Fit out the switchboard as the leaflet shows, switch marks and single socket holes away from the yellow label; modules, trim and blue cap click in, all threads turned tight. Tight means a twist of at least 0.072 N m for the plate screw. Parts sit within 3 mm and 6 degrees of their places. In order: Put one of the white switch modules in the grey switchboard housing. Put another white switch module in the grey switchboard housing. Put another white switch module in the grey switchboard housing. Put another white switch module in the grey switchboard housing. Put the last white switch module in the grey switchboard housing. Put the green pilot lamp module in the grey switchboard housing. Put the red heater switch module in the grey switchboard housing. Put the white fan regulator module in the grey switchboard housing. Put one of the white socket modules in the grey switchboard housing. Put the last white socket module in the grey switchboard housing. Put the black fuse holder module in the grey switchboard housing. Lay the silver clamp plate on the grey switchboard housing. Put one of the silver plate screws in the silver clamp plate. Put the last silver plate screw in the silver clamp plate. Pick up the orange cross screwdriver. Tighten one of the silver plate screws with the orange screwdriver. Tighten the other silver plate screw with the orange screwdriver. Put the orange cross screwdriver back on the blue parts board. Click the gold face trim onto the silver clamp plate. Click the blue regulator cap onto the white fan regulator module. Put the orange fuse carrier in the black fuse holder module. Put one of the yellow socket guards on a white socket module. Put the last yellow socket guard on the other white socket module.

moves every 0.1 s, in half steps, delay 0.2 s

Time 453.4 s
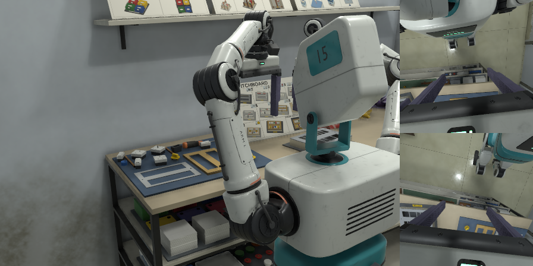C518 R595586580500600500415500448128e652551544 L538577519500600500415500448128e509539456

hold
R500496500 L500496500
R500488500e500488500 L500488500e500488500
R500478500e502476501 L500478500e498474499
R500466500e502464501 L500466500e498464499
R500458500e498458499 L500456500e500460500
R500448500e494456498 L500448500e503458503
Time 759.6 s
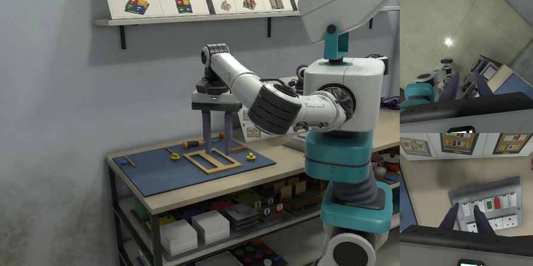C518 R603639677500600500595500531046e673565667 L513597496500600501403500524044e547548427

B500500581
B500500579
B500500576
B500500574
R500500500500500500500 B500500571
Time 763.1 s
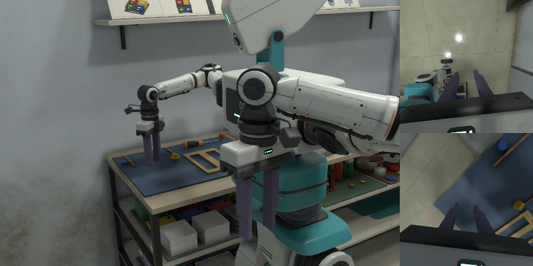C518 R446639589500600500541500591046e502565635 L518597400500600500417500445044e585547376

B531500499
B520500499
B509500500
L504498501 B502500496
B500500487
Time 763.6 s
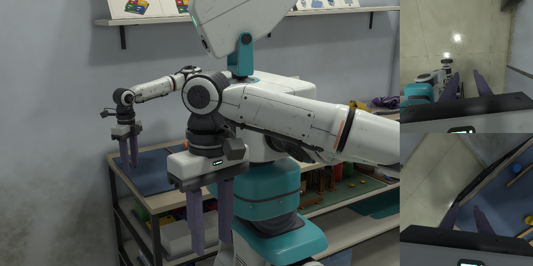C518 R430639582500600500541500591046e489565628 L502597392500600500416500445044e571547370

B500500474
R499500502500502500500 B500500462
L498500501 B500500452
B500500443
B501500435
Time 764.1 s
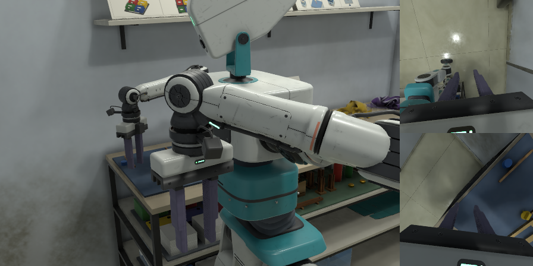C518 R438639592500600500550500587046e504565633 L492597396500600500412500453044e557547367

B501500429
R502500501 B500500425
B500500424
R502500501 L499500502 B500500424
B500500427
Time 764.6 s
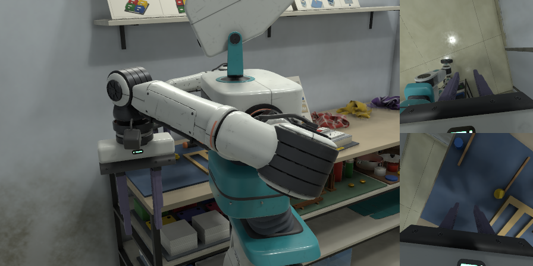C518 R465639615500600500571500571046e541565638 L466597413500600500403500477044e519547368

B500500431
B500500437
L501500498 B500500445
R498500499 L501500498 B500500455
B500500466
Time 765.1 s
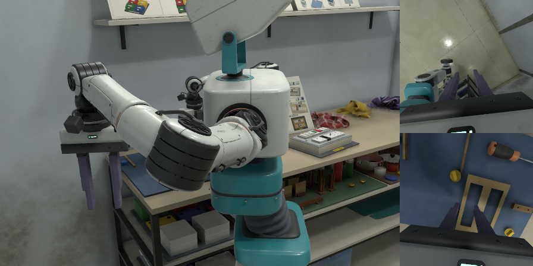C518 R497639631500600500587500550046e574565633 L445597435500600500400500503044e486547377

R498500499 L501500498 B500500478
B500500490
R498500499 L501500498
hold
hold
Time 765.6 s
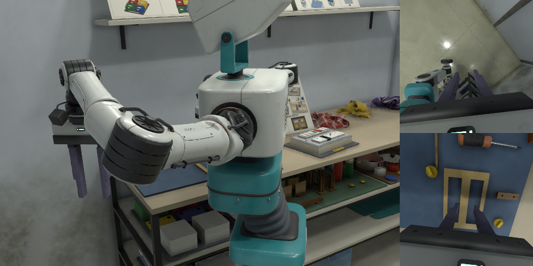C518 R509639634500600500591500542046e583565631 L439597444500600500401500513044e477547381

hold
R494514492500496500500
R487530486500492500500
R490550491
R497564497
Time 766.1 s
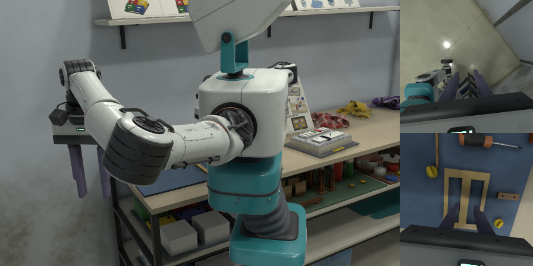C518 R507641633500600500590500544046e581565632 L439597444500600500401500513044e477547381

R500556500
R500536500
R500518500
hold
hold
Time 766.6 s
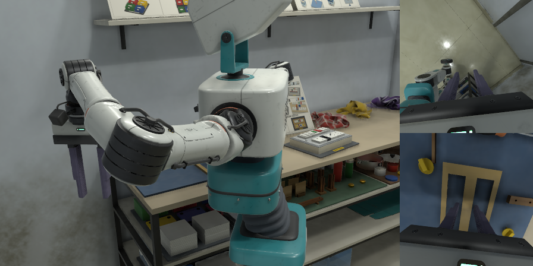C518 R506654632500600500589500545046e578564634 L439597444500600500401500513044e477547381

hold
R500498500500498500460
R500500500500498500460
R500500500500500500460
hold
R500500500500500500460
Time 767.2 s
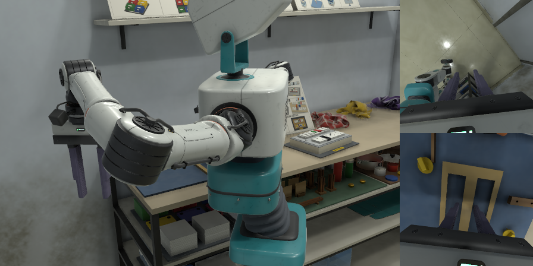C518 R506654632500600500589500546046e578564633 L439597444500600500401500513044e477547381

hold
hold
hold
R500490500
R500474500
R504448501500502500500e519506491
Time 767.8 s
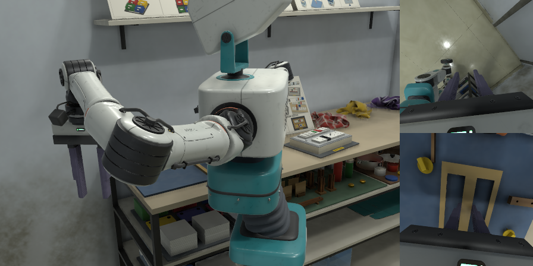C518 R506653632500600500589500546031e578564633 L439597444500600500401500513044e477547381

R510420503500504500500
R528418510500510500500
R557438520498518499500
R579464529498524499500e575502446
R593484532500528500500e579506435
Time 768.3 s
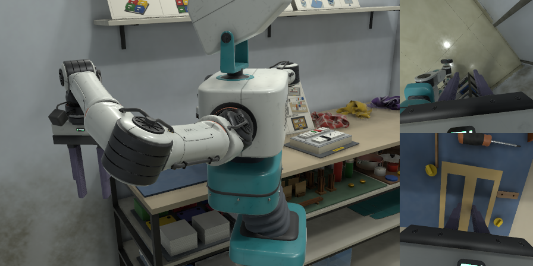C518 R513636634499600500592501538031e588565627 L439597444500600500401500513044e477547381

R600498535498530499500
R600500535498532499500
R600500535498532499500e552502434
R600500537500532500500
R598500536500532500500
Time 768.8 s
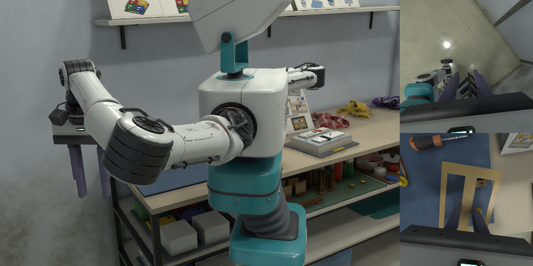C518 R540634644498600498599502511031e607565608 L439597444500600500401500513044e477547381

R600500535500530500500
R582500527498524499500e519502464
R551500517498516499500
R528500512501510498500
R523500508501508498500
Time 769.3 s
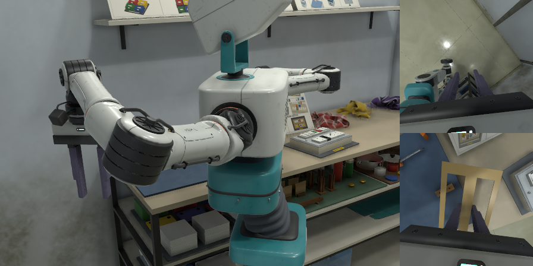C518 R562634651497600497599503486031e613566596 L439597444500600500401500513044e477547381

R523500508500506500500e502484494
R523500508500506500500e499452496
R523498508500508500500e493412496
R520500504498506499500e474372505
R527500508500508500500e449350513
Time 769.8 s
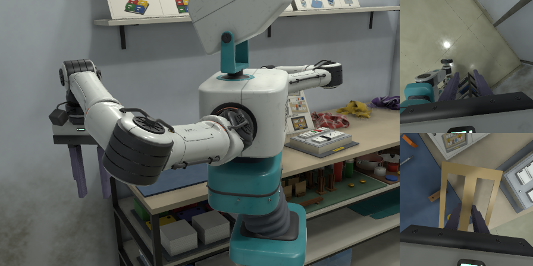C518 R568634654497600497598502479031e613555595 L439597444500600500401500513044e477547381

R550498520502516501500e440370514
R575496529502524501500e463434506
R589498531500528500500e491486502
R595500533498530499500e500508506
R598500534498530499500
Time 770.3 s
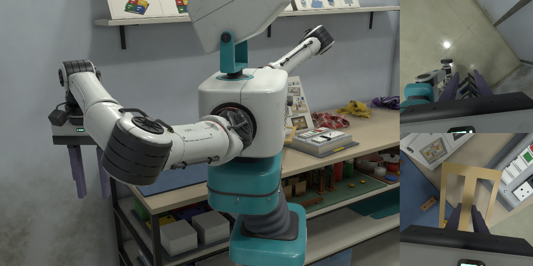C518 R584634659496600498593503463031e604531597 L439597444500600500401500513044e477548381

R598500534498530499500
R600500535498532499500
R600500535498532499500
R600500537499532498500
R600500537497530497500
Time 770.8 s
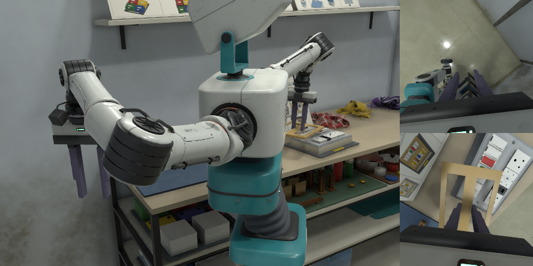C518 R611634669494600496578502437031e605539602 L439597444500600500401500513044e477548381

R591502532497528497500
R575508528499524498500
R559512521501518498500
R534520512501510498500
R515524506
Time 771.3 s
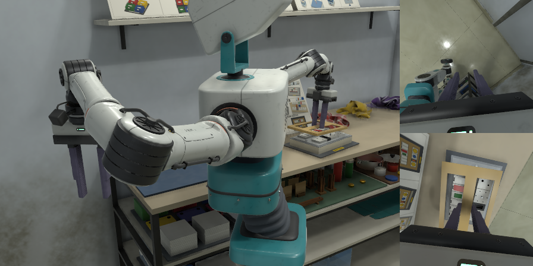C518 R633635676493600496560501420031e601556615 L439597444500600501401500513044e477548381

R505514504
hold
R500500500
hold
hold
hold
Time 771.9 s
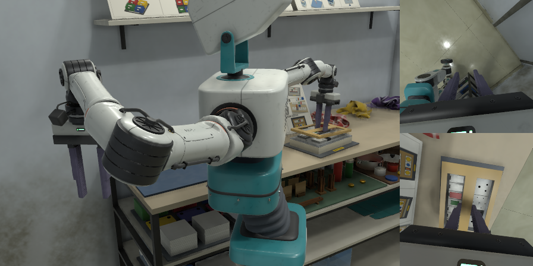C518 R635639677494600496559500419031e599560617 L439597444500600500401500513044e477548381

hold
R504500501499502498500
R506502502
R504510501
R504516501
R500514500
R500510500
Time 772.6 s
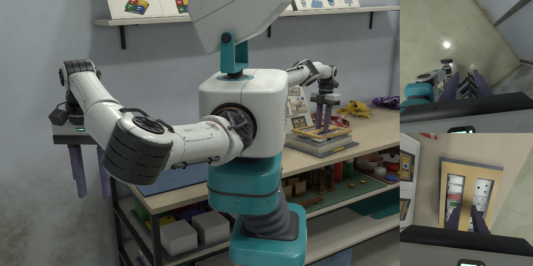C518 R636641677495600495559499419031e598563619 L439597444500600500401500513044e477548381

R500508500
R500506500
R498502499
hold
R499500498
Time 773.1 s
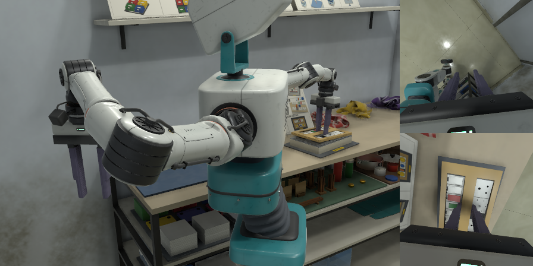C518 R636643677495600496559499419031e598564619 L439597444500600500401500513044e477548381

hold
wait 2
R500500500500502500510
hold
hold
R496500505502500501500
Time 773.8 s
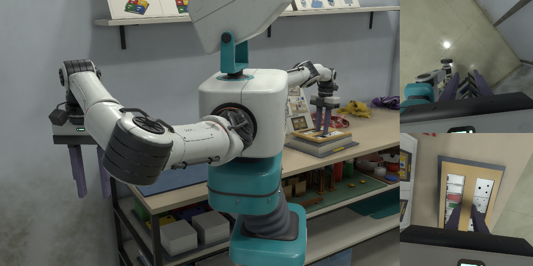C518 R636643677495600495558499419032e599563618 L439597444500600500401500513044e477548381

hold
hold
hold
R496500507502500501460
hold
hold
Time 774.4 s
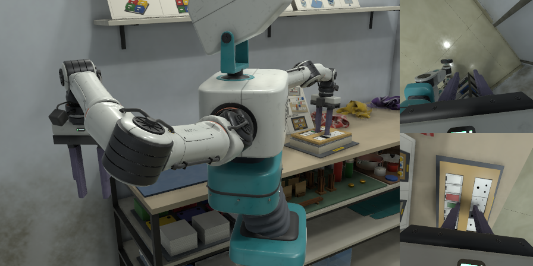C518 R636643676495600495558498419040e599563618 L439597444500600500401500513044e477548381

hold
hold
hold
R502504501503500497500
R502508501507500491500e527468464
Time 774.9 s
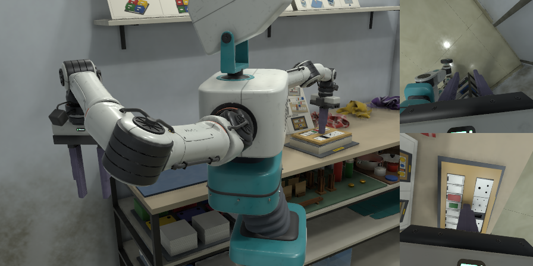C518 R636643677495600496558499419000e599563618 L439597444500600500401500513044e477548381

R499512498507500491500
R499520498
R499526498500498500500
R498532499
R498536499
